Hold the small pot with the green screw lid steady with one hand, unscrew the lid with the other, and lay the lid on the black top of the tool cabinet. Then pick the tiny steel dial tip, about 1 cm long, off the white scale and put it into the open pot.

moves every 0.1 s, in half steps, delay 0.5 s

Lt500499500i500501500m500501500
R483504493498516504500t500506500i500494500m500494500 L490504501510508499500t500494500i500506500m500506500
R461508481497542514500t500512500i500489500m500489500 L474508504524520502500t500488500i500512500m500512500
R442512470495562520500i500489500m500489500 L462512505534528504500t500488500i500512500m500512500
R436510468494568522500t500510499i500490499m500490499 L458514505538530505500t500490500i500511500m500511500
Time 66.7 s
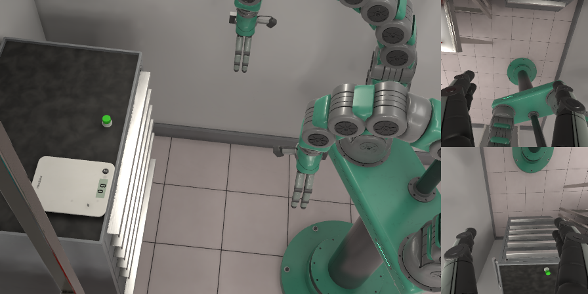C559 R538804519500600500493500400126t500425646i512574647m488574647e599724503 L571798410500600500507500600126t500575645i512426647m488426647e632723397

R432510469492568523500t500507500i500489500m500489500 L456516505541530507500t500493500i500511500m500511500
R432510469488570525500t500506500i500489500m500489500 L458514507541530511500t500495500i500511500m500511500
R434512466484570525500t500505500i500488500m500488500 L460514507539528513500t500495500i500511500m500511500
R434512468482568525500t500506500i500489500m500489500 L460516507539528513500t500494500i500511500m500511500
R434514468480566523500t500507500i500489500m500489500 L458516507539526515500t500493500i500511500m500511500
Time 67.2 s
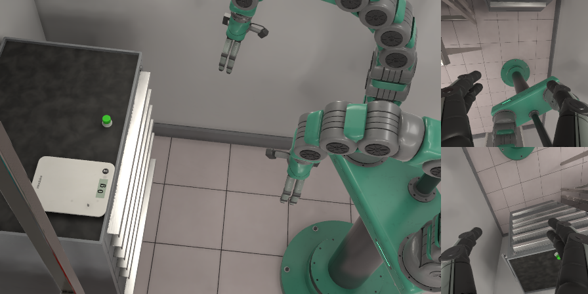C559 R530806515490600499463496407109t500436646i512562647m488562647e597725500 L566800412500599517522483596107t500563646i512438647m488438647e628725388

R432514467476566524500t500508500i500488500m500488500 L456516505539526519500t500492500i500511500m500511500
R432512467474566526500t500509500i500488500m500488500e483520463 L456516505538524521500t500491500i500512500m500512500
R432512467472564526500t500509500i500488500m500488500e483522461 L456516505540522521500t500491500i500512500m500512500
R434512468468564524500t500509500i500488500m500488500e482524465 L458516507540520523500t500491500i500506500m500506500
R432512469466562524500t500509500i500495500m500495500 L461516509540520525500t500491500i500506500m500506500
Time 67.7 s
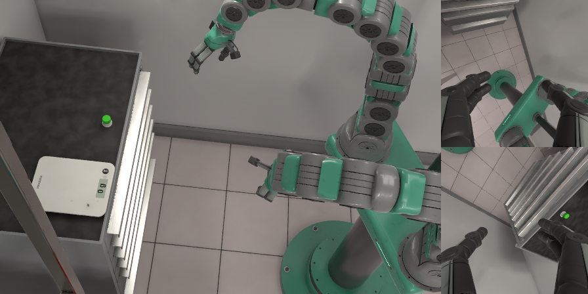C559 R512809507470596499420475446083t500446646i512546647m488546647e593728492 L555804414501586550548455576083t500554646i512454647m488454647e617735368

R434512468463560523500t500511500i500495500m500495500 L461518509538518525500t500489500
R434512468460558525500t500512500 L458518507538516525500i500501500m500501500e459574481
R434512468458558525500t500503499i500496499m500496499 L457518509538514527500t500491498i500509498m500509498e457568485
R434512466455556523500t500513497i500488497m500488497 L459518509538514529500t500497500i500501500m500501500e455566489
R432510467453554523500t500504500i500499500m500499500 L459518509538510531500t500494499i500504499m500504499e453570493
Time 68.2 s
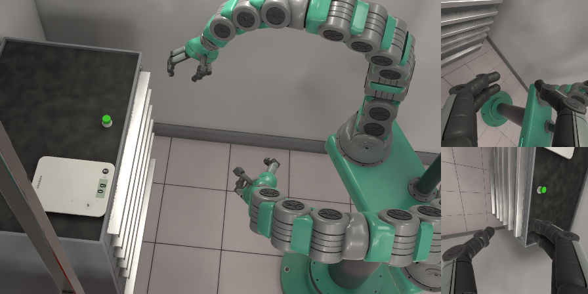C559 R494812499452587499413452505054t500458646i512529647m488529647e588734484 L544807417500564577570445546056t500542646i512468647m488468647e606753353

R432514469451552523500t500510498i500495499m500495499 L459516509540508531500t500499500i500497500m500497500e454572497
R434520470449550524500t500499501i500505501m500505501 L459518509540506531500i500498500m500498500e450574499
R434528472450546526500i500504501m500504501 L458518507538504531500e448574506
R432546477461534519500 L459518509538502531500e447576512
R427568481479518509500 L459516511538500531500e445578514
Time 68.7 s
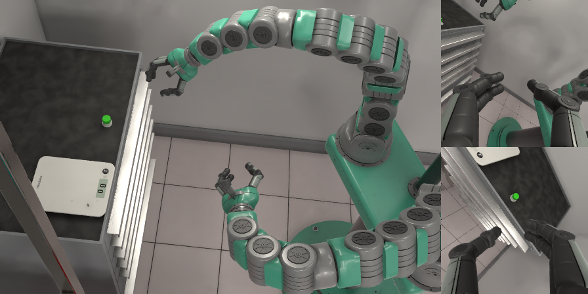C559 R477815491435576498440450563032t500472644i512521645m488521645e581741477 L533811420500534594587454516039t500530645i512474646m488474646e595772348

R429578487492506505500 L459518511538498531500e445576516
R441574494 L459518511538496529500e445576518
R458564497 L464514508534496528500e451568517
R468546498 L470512506528494522500e459558517
R480530497 L482508503519496515500e475538512
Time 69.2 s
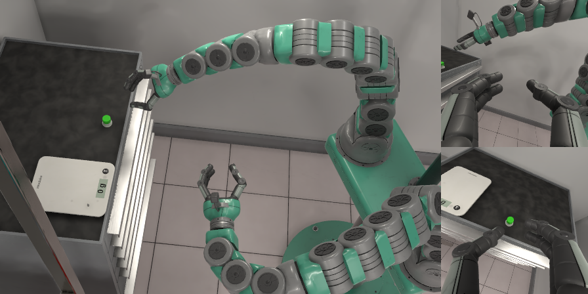C559 R459823484422563498477474594034t500474645i512525647m488525647e571749476 L523814422500500600597477500039t500529645i512472646m488472646e583791349

L492502503
R498500500
hold
hold
hold
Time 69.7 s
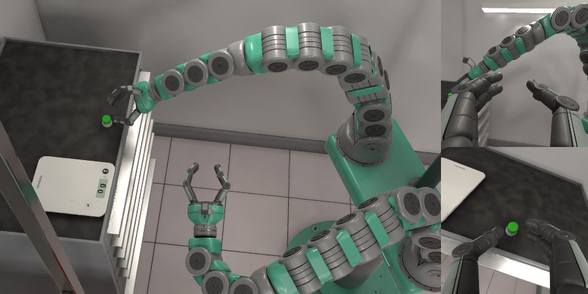C559 R447839483421562498478476594035t500473645i512525647m488525647e555760480 L514818424500472596600500500040t500529645i512472646m488472646e570808354

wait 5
R490512499t500502500i500497500m500497500
R478524498500502500500t500503499i500497499m500497499
R474530498t500512496i500490497m500490497
R478526498t500501500i500499500m500499500
R484524499t500507499i500494499m500494499
R486520499t500496502i500503501m500503501
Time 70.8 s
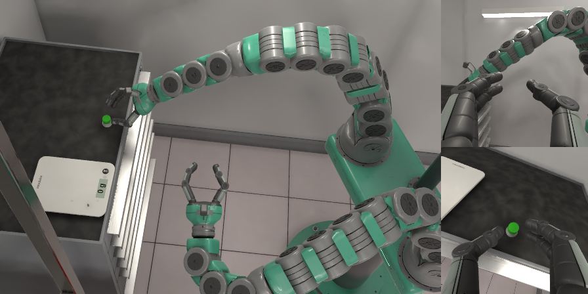C559 R446840483421561498478475594035t500473645i512525647m488525647e554762481 L513818424500469595600502501040t500529645i512472646m488472646e568810355

R492512499i500502501m500502501
hold
hold
hold
Rt500504500i500495500m500495500
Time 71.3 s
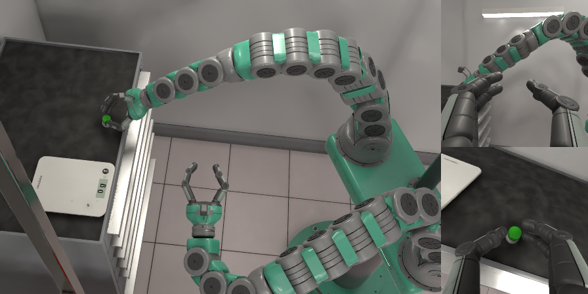C559 R441846482421561499479475595023t500480644i512520646m488520646e548767480 L513818424500470595600502501040t500529645i512472646m488472646e568810355

hold
Ri500495500m500495500
Rt500504500i500495500m500495500
Rt500499500i500495500m500499500
Ri500495500
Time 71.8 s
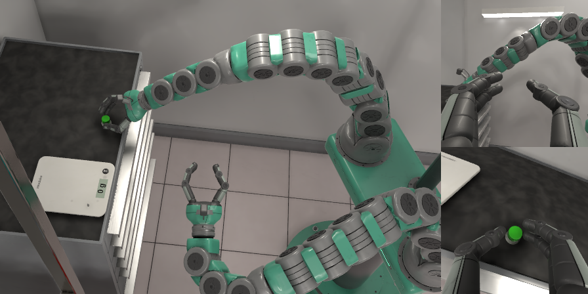C559 R440847482421561499479475595027t500477645i512522647m488522647e547768480 L513818424500470595600502500040t500529645i512472646m488472646e568810355

Ri500495500m500500499
Ri500495500
Ri500495500
Ri500495500
Ri500497500
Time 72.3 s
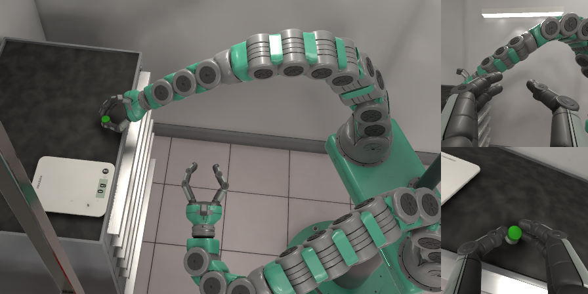C559 R440847482421561499479475595019t500480645i512514647m488518647e547768480 L513818424500470595600502500040t500529645i512472646m488472646e568810355

Rt500505499i500497498m500496499
Rt500510497i500494497m500492498
Rt500513496i500492496m500489497
hold
Ri500495498m500487496
